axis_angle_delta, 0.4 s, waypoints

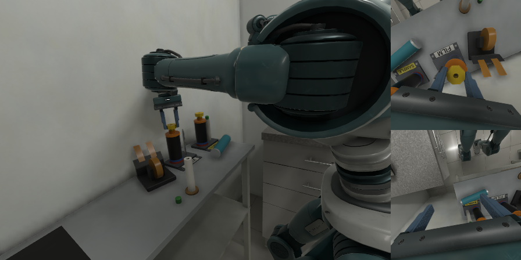R 304 -284 317, 0 0 -100, 0 100 0, 110. L 553 15 176, -11 8 -99, 59 80 0, 40. Base. Camera 15 519 385, 60 -74 -31, -79 -60 -11

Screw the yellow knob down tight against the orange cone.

right position: 0.0 0.1 0.0
left position: 0.0 -0.1 -0.1; rotation: 0.00 0.00 -1.00 2.0; gripper: 5.5
base: 0.0 0.0 0.0
